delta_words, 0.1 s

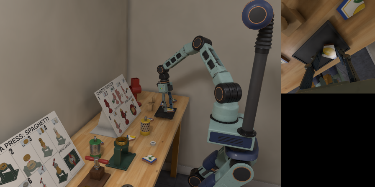R 221 742 1745, 18 97 -16, 68 0 74, 58. Base. Camera 782, 1 34 94, 100 -3 0

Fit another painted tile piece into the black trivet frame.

R up 9 tipaway 0 open 9
